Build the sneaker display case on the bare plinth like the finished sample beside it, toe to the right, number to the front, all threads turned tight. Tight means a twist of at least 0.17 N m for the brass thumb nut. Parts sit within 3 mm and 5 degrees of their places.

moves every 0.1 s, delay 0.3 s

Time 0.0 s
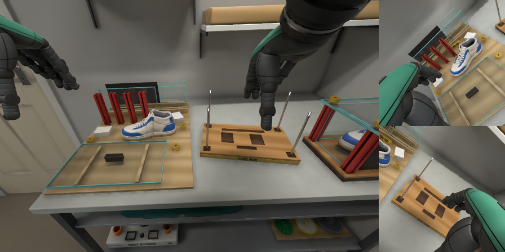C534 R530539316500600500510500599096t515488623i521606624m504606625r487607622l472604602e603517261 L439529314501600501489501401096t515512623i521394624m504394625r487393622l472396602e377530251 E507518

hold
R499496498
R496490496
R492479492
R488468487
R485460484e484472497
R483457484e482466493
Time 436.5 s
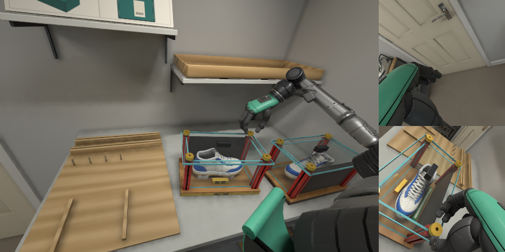C531 R567582378501600499400501491032t515524624i523571625m506570625r490540566l479539559e604552304 L358522230500600501566501425096t515512623i521394624m504394625r487393622l472396602e393540163 E458526

hold
Rt500505500i500496500m500495500
R500500500501501500500
Ri500496500m500495500
R500499500500502500500t500504500i500496500m500495500
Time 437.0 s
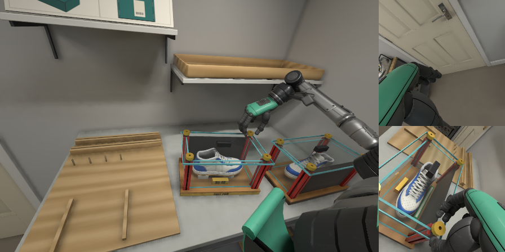C531 R567584378501600500400501491034t515523624i523571625m506571625r491540566l479539559e604552304 L358522230500600501566501425096t515512623i521394624m504394625r487393622l472396602e393540163 E458526

R500499500500505500500t500504500i500496500m500495500
R500500500500512500500i500496500m500495500
R500500500500529501500t500499500i500496500m500499500
R500500500500546501500i500495500e515520466
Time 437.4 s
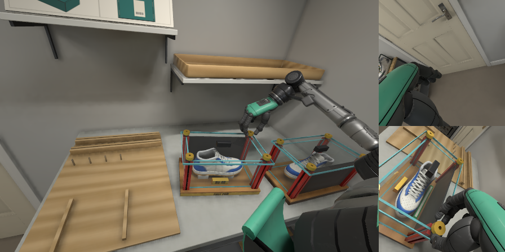C531 R567584378501600500400501493023t515528624i523566625m506565625r491540566l479539559e605552303 L358522230500600501566501425096t515512623i521394624m504394625r487393622l472396602e393540163 E458526

R500500500500556501500i500495500
R500499500500558501500t501506498i500498499m500496498r500500499
R501500501500557500500t501515496i499496498m500492497r500500497l500500498e510504471
R501500501500557500500t502521493i498492496m499488495
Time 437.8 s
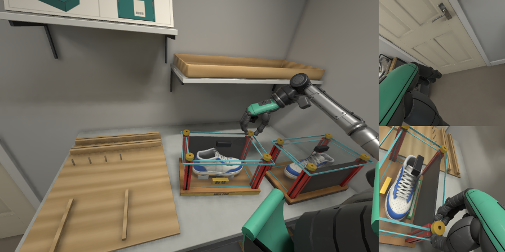C531 R567584378501600500404501529021t515527625i524562626m506563626r491540566l479539559e608556296 L358522230500600501566501425096t515512623i521394624m504394625r487393622l472396602e393540162 E458526

R500499501501557501500t502520494i498490497m499487495r500500497l501500497e504498489
R501499501501558501500m499488495r500500497
R501499501500558501500t501519494l501501498e497491515
R501499501500558500500r499500497l500501498
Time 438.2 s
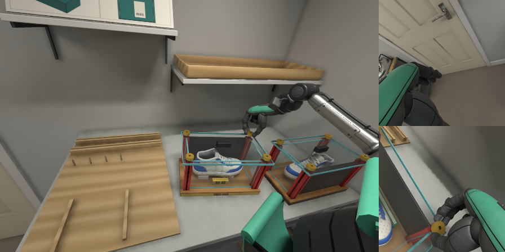C531 R567584378500600499453501588017t516530624i524561625m506563625r491540564l478539558e613559284 L358523230500600501566501425096t515512623i521394624m504394625r487393622l472396602e393540163 E458526

R501499501500558500500r499500497l500500498
R501499501500555500500l500500498
R502499500500536500500m500490496r500501497l500501498
R502499500500515500500e493499512
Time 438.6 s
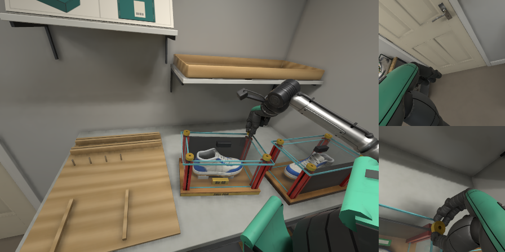C531 R567584378499600500529500596016t516531624i524561625m506562625r490540561l479540555e612555288 L358523230500600501566501425096t515512623i521394624m504394625r487393622l472396602e393540163 E458526

R502499500500503500500
Rr500501498l500501498
hold
R501499500500498500500t500510497i499496498m500495498r500501500l500500499
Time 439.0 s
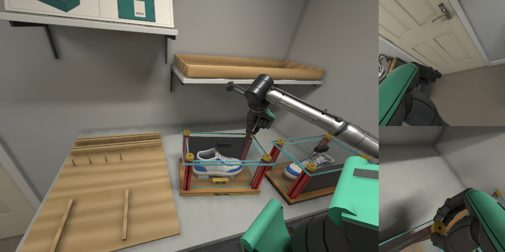C531 R567584378500600501573499568016t515530624i524560625m506562625r490541558l478541553e608551299 L358523230500600501566501425096t515512623i521394624m504394625r487393622l472396602e393540162 E458526

R501499500500497500500t500501500i500500501m500500501r500499501l500499501
R501498500500492500500t500499500i500501500m500501500
R501498500500486500500t500499500i500502500m500502500
R500499499499474501500t500499499i500502499m500502499
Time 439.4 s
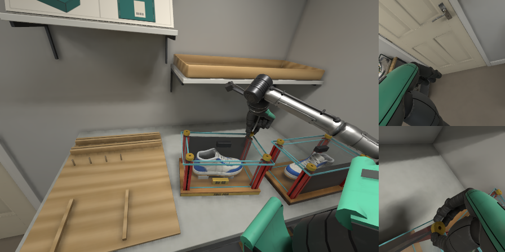C531 R567584378500600501573499568016t515530624i524560625m506562625r490542556l478542551e607551299 L358523230500600501566501425096t515512623i521394624m504394625r487393622l472396602e393540162 E458526

R499499499499460501500t499498500i500503500m500503500e512512471
R500499499500449500500t499496500i500506500m500505500r500500503l500500502
R500500500501445500500t499497500r500499504l501499503e508515471
R500500500501444500500t500499500
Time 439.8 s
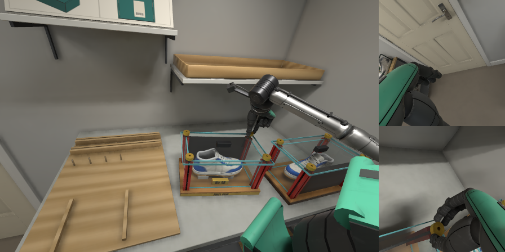C531 R567584378500600501559499581021t516527624i524562625m506564626r490540557l478541552e609552295 L358523230500600501566501425096t515512623i521394624m504394625r487393622l472396602e393540162 E458526

R500500500501444501500t500501500r500500505l501498503e501510490
R500500500500445501500l501498503
R499499500500445501500e495504513
R499498500501445500500r500500502l500500502
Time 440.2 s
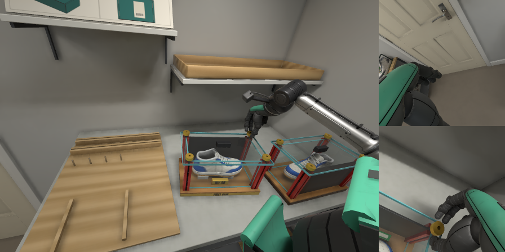C531 R567584378501600500491501600029t515524624i524568625m506568626r490540561l478540555e613558285 L358523230500600501566501425096t515512623i521394624m504394625r487393622l472396602e393540162 E458526

R500499500501444500500m501500499e489495530
R500500500500444500500
R500500500500445500500l500501501
R500500499500445500500
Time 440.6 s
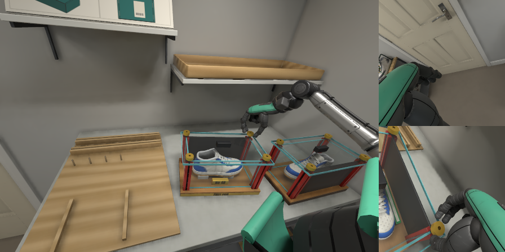C531 R567584378501600500425501566028t515525624i524568625m506569626r490540565l479538558e611559288 L358523230500600501566501425096t515512623i521394624m504394625r487393622l472396602e393540162 E458526

R501501499500445500500
R500501500500456500500
R500501500500476500500
R500500499500493499500
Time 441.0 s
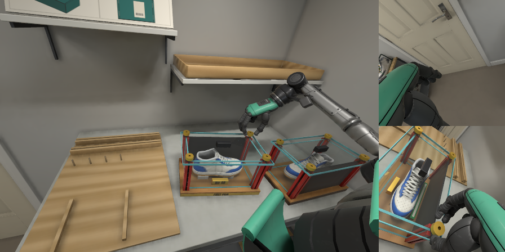C531 R567584378500600500400500496028t515525624i524568625m507569625r490540566l479539559e605552303 L358523230500600501566501425096t515512623i521394624m504394625r487393622l472396602e393540162 E458526

hold
hold
hold
R500500501
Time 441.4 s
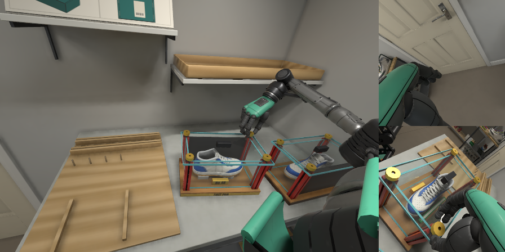C531 R567584378500600500410500457028t515525624i524568625m507569625r490540566l479539559e599547311 L358523230500600501566501425096t515512623i521394624m504394625r487393622l472396602e393540162 E458526

R501500501t500505500i500495500m500496500
hold
R502500500500501499500
Rt500499500i500495500m500496500
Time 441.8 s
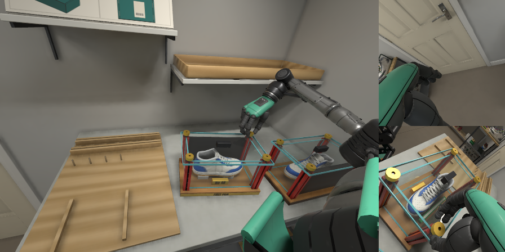C531 R567584378500600500409500458028t515525624i524568625m507569625r490540566l479539559e599547311 L358523230500600501566501425096t515512623i521394624m504394625r487393622l472396602e393540162 E458526

R500500500500504500500i500495500m500496500
R500500500500508500500t500504499i499498500m500499500
R501501501500521500500t501513497i499496498m499496498r500501498l500500498e510512486
R501501501500538500500t502521494i498492497m499493497r500500497
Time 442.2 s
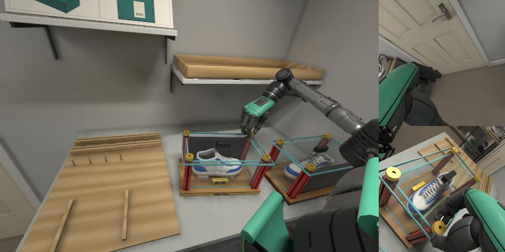C531 R567584378501600500409501459021t515528624i524563626m507564625r490540566l479539559e599547311 L358523230500600501566501425096t515512623i521394624m504394625r487393622l472396602e393540162 E458526

R500500501500551501500t502520494i498490496m499491496l501500497
R500500501501555501500t502519494i498489496m500490496r500500497e522523458
R500500501501556500500t501516495i498490497r500500497l501501498
R500500502501557500500t501518494i498489496l501501498e514515463
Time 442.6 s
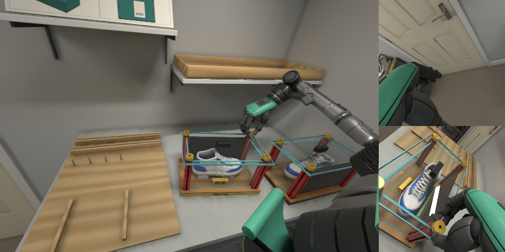C531 R567584378501600499400501494017t515532624i524562625m506564625r490540564l478539557e603551306 L358523230500600501566501425096t515512623i521394624m504394625r487393622l472396602e393540162 E458526

R500500502500557500500r500500497l500500498
R500500502501557501500l500500498e508501476
R501500502501556501500r500501497l500500498
R501500502501556500500e502495497
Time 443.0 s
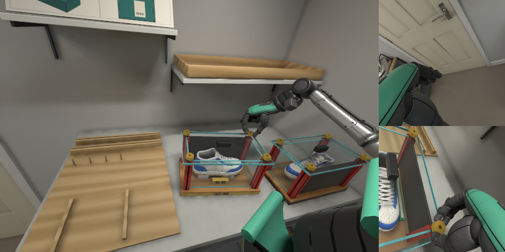C531 R567584378501600499425501566016t515531624i523561625m507563625r490540561l479540555e611558290 L358522230500600501566501425096t515512623i521394624m504394625r487393622l472396602e393540163 E458526

R501500502500557500500t501519493l500501498
R502500502500557500500i499490497r499501499
R502500502500557500500e490486532
R502500502500557499500
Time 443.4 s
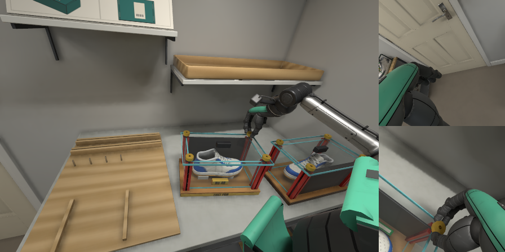C531 R567585378500600500492500600016t515531624i523561625m507563625r491541558l479540553e613558284 L358523230500600501566501425096t515512623i521394624m504394625r487393622l472396602e393540163 E458526

R502500501500546499500t502520493i498492497r500501499l500501499
R502500501500526499500
hold
hold
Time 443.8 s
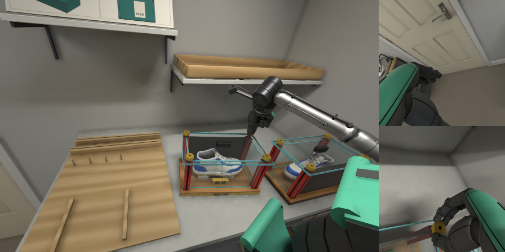C531 R567584379499600501563500577016t514530624i524559625m507562625r490541557l478541551e610552294 L358523230500600501566501425096t515512623i521394624m504394625r487393622l472396602e393540163 E458526

R503500500
Rt503516495i499495498m499493497r500501500
R502499500499498499500t501505499i500498500m500498500
R502499500499495499500t500499500i500501500m500501500r500499500
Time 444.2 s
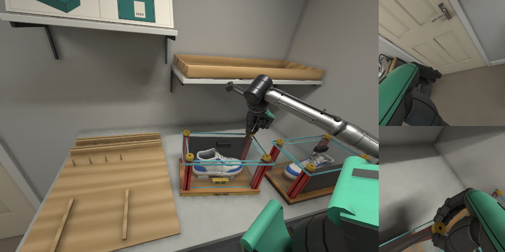C531 R567584379500600502573499568016t514530624i524560625m507562625r490542556l478542551e607550299 L358523230500600501566501425096t515512623i521394624m504394625r487393622l472396602e393540163 E458526

R502498500499489499500i500501500m500502500r500499500
R501499500499482500500t500499500i500502500m500502500e506507487
R501500499498467500500t499499500i500503500m500503500
R500500499498454500500t499499499i500504500m500503500e512515469
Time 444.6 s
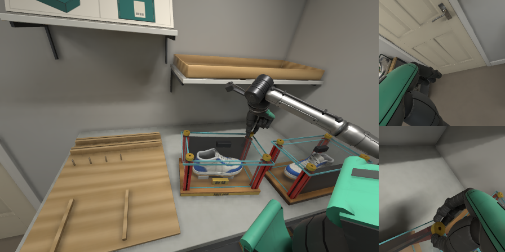C531 R567584379500600502570499571019t514528624i524560625m506563625r490542556l478542551e608550299 L358523230500600501566501425096t515512623i521394624m504394625r487393622l472396602e393540162 E458526

R501500499499446499500
R500500499500444500500i500503500r500500502l500499501
R501501499500444500500i500503500m500501500r500500504l500499503e504509483
R500500500500444500500t501500500r500499503l501498506e499510497
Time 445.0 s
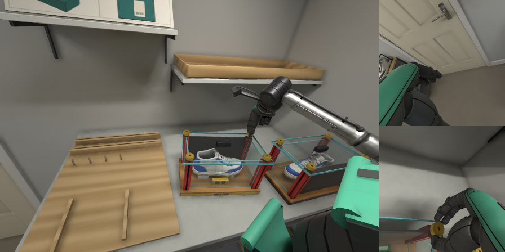C531 R567584379500600500529500596024t514526624i524564625m506566625r490542556l478542551e611554291 L358522230500600501566501425096t515512623i521394624m504394625r487393622l472396602e393540163 E458526

R500500500500444500500t501500501r500499506l500499504
R500500500500444501500i500501501m500501501r500500504e493503519
R501500500499445501500r500500504l500500502
R500500500499445501500
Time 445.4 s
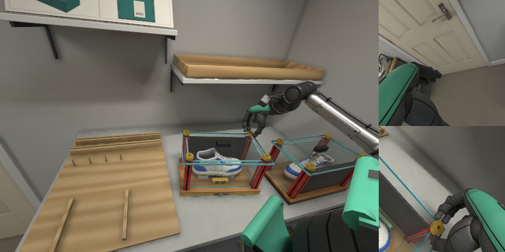C531 R567584378501600500455501589027t514525624i524567625m506567625r490541560l478540555e613558284 L358523230500600501566501425096t515512623i521394624m504394625r487393622l472396602e393540163 E458526

R500500500500445500500r500500502
R500500499500444500500r500500502l500500502
R501500499500444500500
R501501500500448500500r500499501
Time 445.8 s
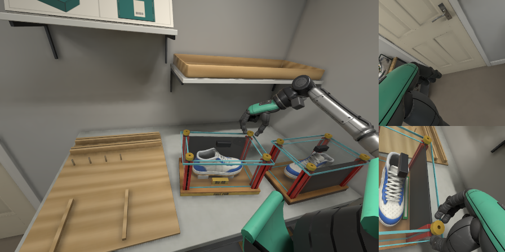C531 R567584378501600499406501534028t515525625i524568626m506568626r490541564l478540557e610556293 L358522230500600501566501425096t515512623i521394624m504394625r487393622l472396602e393540163 E458526

R500501500500466500500
R500501500500486499500l501499501
hold
hold
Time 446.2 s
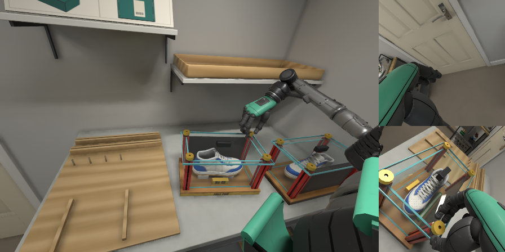C531 R568584378500600500407500462028t515525625i524568626m506568626r490540566l478540559e601548309 L358522230500600501566501425096t515512623i521394624m504394625r487393622l472396602e393540163 E458526

hold
hold
hold
hold
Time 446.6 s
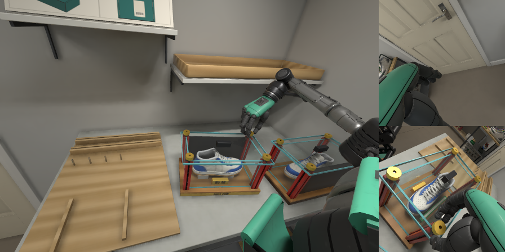C531 R568584378501600500410501457028t515525625i524568626m506568626r490540566l479539560e599546312 L358522230500600501566501425096t515512623i521394624m504394625r487393622l472396602e393540163 E458526

hold
Rt500506500i500494500m500494500
R500499499500501500500
Rt500506500i500493500m500494500
R500499500500502500500i500493499m500499499
R500500500500506500500i500498499m500497499
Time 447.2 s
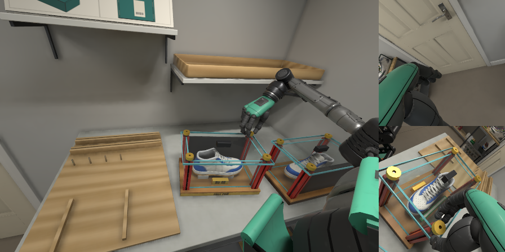C531 R568584378501600500409501458026t515526625i524567626m506567626r490540566l479539560e599546311 L358522230500600501566501425096t515512623i521394624m504394625r487393622l472396602e393540163 E458526

R500500500500513500500t501510497i499495498m500494497r500500499l500500499
R500500500500529500500t502517494i498493497m499491496r500500497l500500497e514516480
R500500500500545500500l501500497
R500500500500554501500t502517495i498491497m499491497r500500497
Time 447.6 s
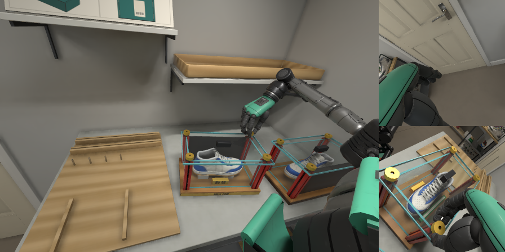C531 R567584378501600500408501461019t514529625i525561626m506564626r490540566l479539560e600547311 L358522230500600501566501425096t515512623i521394624m504394625r487393622l472396602e393540163 E458526

R500499500500556500500t502515496m500492498r500500497l501501497
R500499501501556500500t502516495e516515462
R500500501501557500500t502518494i498490497m500490496r500500497
R500500501501557501500t502521493i498489497r500500497l500500498e510504471
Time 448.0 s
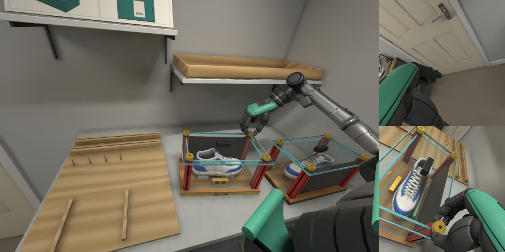C531 R567584378501600499401501513016t515531624i524561625m505563625r490540563l479539557e607554300 L358522230500600501566501425096t515512623i521394624m504394625r487393622l472396602e393540163 E458526

R500500501500556501500t501522492i498488496l500500498
R500500501500556500500m500490496r499501497l500500498e503494493
R500500501500557500500l500501498
R501500502501557500500e495491517
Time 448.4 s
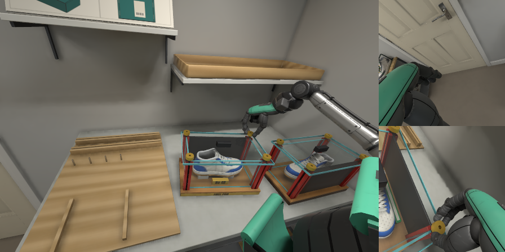C531 R567584378501600499439501579016t516531624i524561625m506562625r491540560l479540554e613558286 L358523230500600501566501425096t515512623i521394624m504394625r487393622l472396602e393540163 E458526

R501500501501557500500
R501500501500557500500r500502499l500501499
R501500501500554500500
R501499501500536499500
